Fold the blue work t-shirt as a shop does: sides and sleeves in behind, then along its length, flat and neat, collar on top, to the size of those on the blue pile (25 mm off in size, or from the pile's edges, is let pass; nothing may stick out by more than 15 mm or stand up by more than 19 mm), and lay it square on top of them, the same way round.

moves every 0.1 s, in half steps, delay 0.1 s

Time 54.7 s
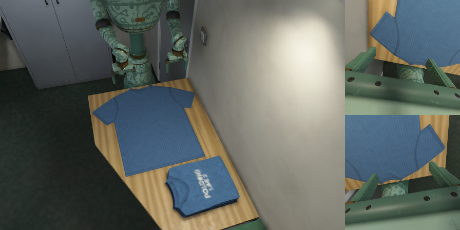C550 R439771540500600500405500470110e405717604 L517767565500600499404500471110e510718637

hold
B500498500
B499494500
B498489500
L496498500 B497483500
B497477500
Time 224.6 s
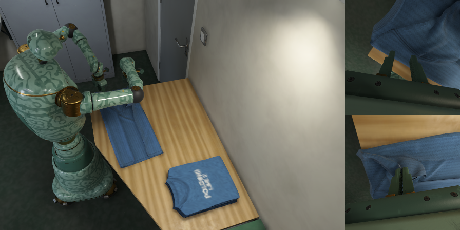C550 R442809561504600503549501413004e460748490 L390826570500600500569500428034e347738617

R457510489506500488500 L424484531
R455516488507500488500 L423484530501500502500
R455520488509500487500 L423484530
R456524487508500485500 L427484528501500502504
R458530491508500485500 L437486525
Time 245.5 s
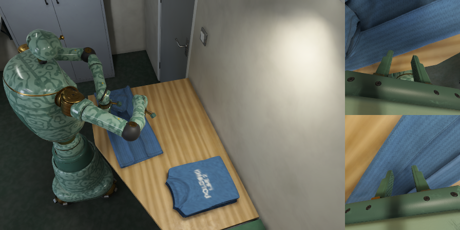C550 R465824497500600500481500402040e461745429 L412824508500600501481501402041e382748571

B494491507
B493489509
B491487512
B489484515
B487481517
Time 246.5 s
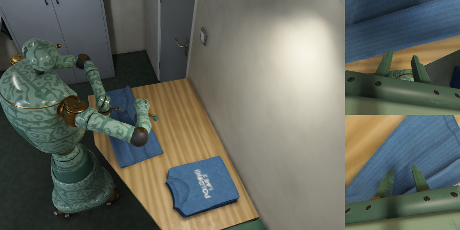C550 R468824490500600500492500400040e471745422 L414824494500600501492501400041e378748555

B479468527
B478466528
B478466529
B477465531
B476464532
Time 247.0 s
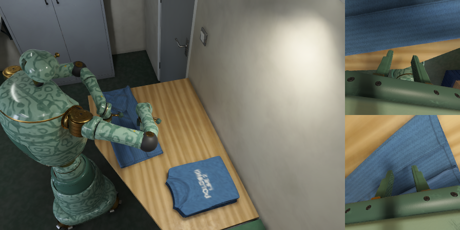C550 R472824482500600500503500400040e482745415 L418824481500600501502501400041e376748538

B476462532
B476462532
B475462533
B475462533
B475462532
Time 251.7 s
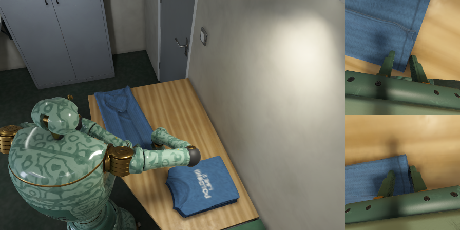C550 R492843460495599511542512410034e531753402 L446843439495599511542512410034e383771459

R498504501 L500504500
R497504499 L498506501
R499504498 L498506501
R500504500 L498506501
R501504502500500500495 L498506501500500500495
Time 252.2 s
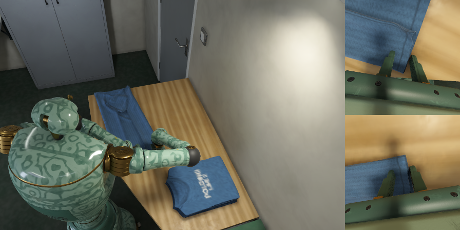C550 R492844460495599511542512410034e530754403 L446844439495599511541512410033e383772459

R500504500
R499504503 L498504501
hold
R498504501500500500494 L498504501500500500495
hold
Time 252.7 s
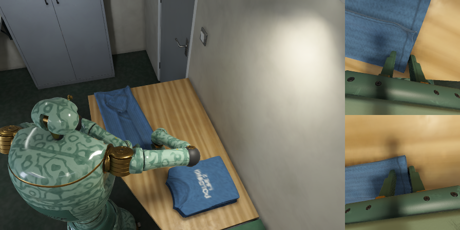C550 R492845460495599511542512410024e530754403 L446844439495599511541512410024e383772459

hold
hold
R500502500500500500495 L498504501501500502495
hold
R500504500
hold
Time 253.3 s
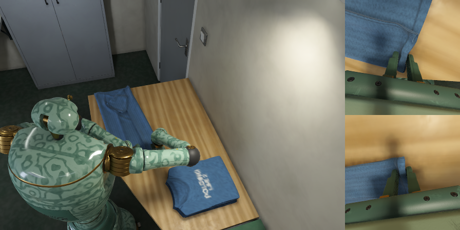C550 R491845460495599511542512410019e530754403 L446844439495599512541513410019e383772459

R500504500500500500495 L500506500500500500494
hold
L499504498
hold
R502504499500500500493 L500504500497500499493
R502504499500500500493 L500504500497500499493
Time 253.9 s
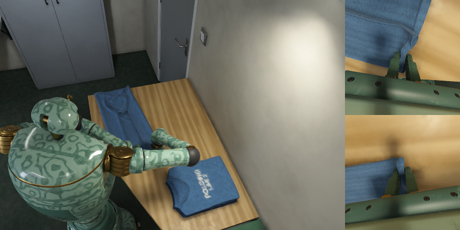C550 R491845461495599511542512410014e530754403 L446844439495599512541513410014e383772459

hold
hold
hold
hold
hold
L499504498
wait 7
L499506498
hold
L499504498
R501506497
hold
hold
hold
R501504497
hold
hold
hold
hold
R501506497
hold
hold
hold
R501504497
hold
hold
hold
R501506497
hold
hold
R501504497
L499506498
hold
R501506497 L499504498
hold
hold
R501504497
hold
hold
hold
R501506497
hold
hold
R501504497
hold
hold
hold
hold
R503494496497500499500 L501494497
R502482495495500498500 L502482495497500499500
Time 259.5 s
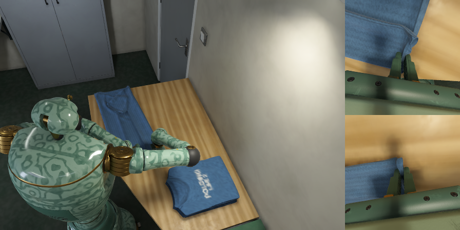C550 R491845461495599512542513410008e530754403 L446844439495599511541512410007e383772459

R502470495 L502470495495500498500
R502462495495500498500 L500464496495498498500
R502458495495500498500 L502460495495500498500
R502456495495500498500 L502456495495500498500
R502454495494500496500 L504454494495500498500
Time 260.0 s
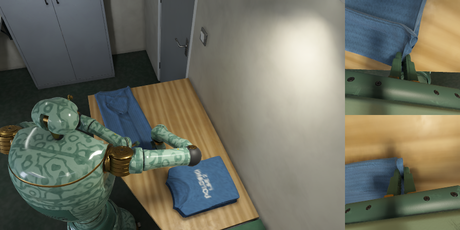C550 R492837459496600508542509410008e531751401 L446836438497600508542508409007e382768462

R501452493494500496500 L504454494495500498500
R501454493495500498500 L502454495495500498500
R502456495493500499500 L501454493495500498500
R502458495493500499500 L504458494
R502460495495500498500 L502462495496500500500
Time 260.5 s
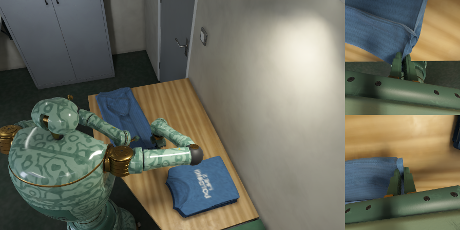C550 R492824458498600503542503409008e533746400 L447824436499600503542503409007e382761466

R502466495496500497500 L502466495495500498500
R501472497496500497500 L500474496
R499484498 L501486497
hold
L500498500
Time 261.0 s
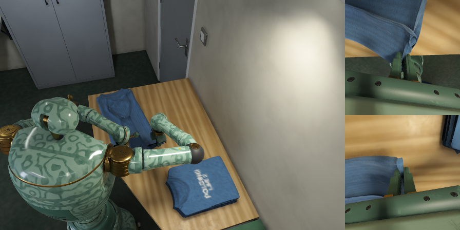C550 R493816457500600500542500409008e533743399 L447816435500600500542500409007e382756467

hold
R500500500
hold
R500496500 L499498498
R499484498e498492496 L499486498e505454502
R499468498e497482493 L500466500e510408502
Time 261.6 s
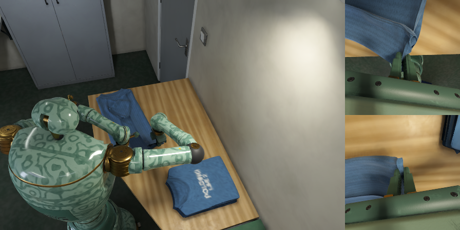C550 R493815457500600499542499409008e533743400 L447816435500600500542500409007e382756468

R499456498e496476491 L502454499e510394498
R499454498e497476493 L501454497e508404494
R500462500e495478494 L500462500e506420493
R500480500e496488495 L498476501e504440494
Re496498497 Le503468496
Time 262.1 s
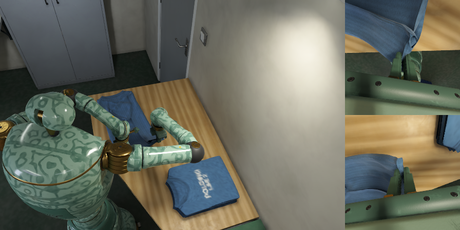C550 R493805457500600500542500409008e532738398 L448805435499600500542501409007e385732467

hold
L500500500
hold
hold
R500488500 L500488500499498498500
